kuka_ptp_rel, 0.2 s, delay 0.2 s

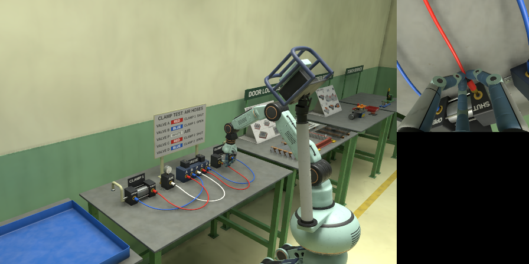R joints 2 29 86 1 51 -33, 545 -18 47, 5 1 -100, 86 51 5, 1, tips 0 -3 146, 11 8 145, -7 3 143. Torso joints 162. Base. Camera -667 1525 932, 66 -68 -32, -71 -70 3

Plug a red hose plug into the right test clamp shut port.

PTP_REL {A1 0.04, A2 0.72, A3 -1.25, A4 0.00, A5 0.51, A6 -0.03}
GRIP(9.0)
